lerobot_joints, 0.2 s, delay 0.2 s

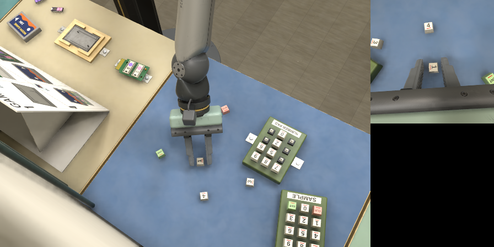R joints 24 50 -26 106 -30 -15 -128, 479 -468 23, 38 -53 -76, -82 -58 0, 30. Torso joints 510. Base. Camera 673 -671 822, -31 29 -90, 83 54 -11
{"j1.pos": 24.1, "j2.pos": 49.8, "j3.pos": -26.4, "j4.pos": 106.4, "j5.pos": -30.1, "j6.pos": -14.6, "j7.pos": -128.2, "grip.pos": 27, "t1.pos": 509.6, "forward.pos": 0.0, "left.pos": 0.0, "turn_left.pos": 0.0}

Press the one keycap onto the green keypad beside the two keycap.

{"j1.pos": 24.5, "j2.pos": 49.8, "j3.pos": -26.1, "j4.pos": 106.4, "j5.pos": -30.6, "j6.pos": -14.9, "j7.pos": -128.4, "grip.pos": 0, "t1.pos": 509.6, "forward.pos": -0.2, "left.pos": 0.0, "turn_left.pos": 0.0}
